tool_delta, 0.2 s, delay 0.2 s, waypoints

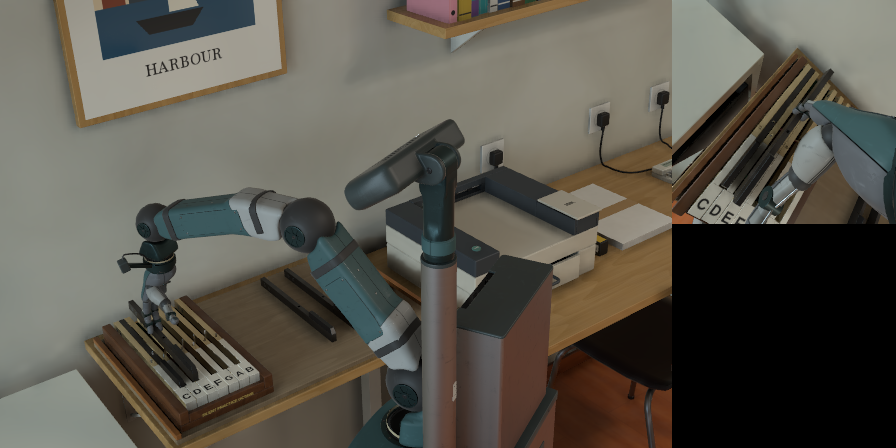R -404 1105 1668, 28 82 -49, -44 57 69, 96, tips 16 -36 106, 23 130 107, 3 130 108. Base. Camera 1233, -2 47 88, 100 5 0

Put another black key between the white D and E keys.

R500505506500500500500t500500500i481497498m519498500 B500500500
